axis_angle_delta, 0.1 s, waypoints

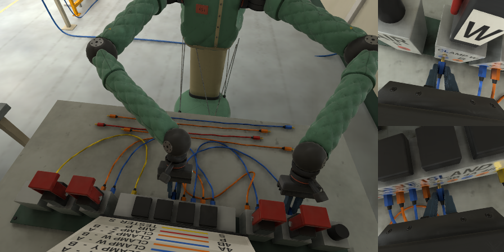R 1039 -26 53, 50 1 -87, 2 -100 0, 17. L 1028 369 52, 50 2 -87, 3 -100 0, 17. Base. Camera 1254 53 764, -59 -8 -81, -15 99 1

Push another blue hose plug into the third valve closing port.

right position: 0.5 0.0 0.1; rotation: -0.08 -0.16 -0.98 0.7; gripper: 0.0
left position: 0.5 0.0 0.0; rotation: 0.10 -0.05 0.99 0.8; gripper: 0.0
base: 0.0 0.0 0.0
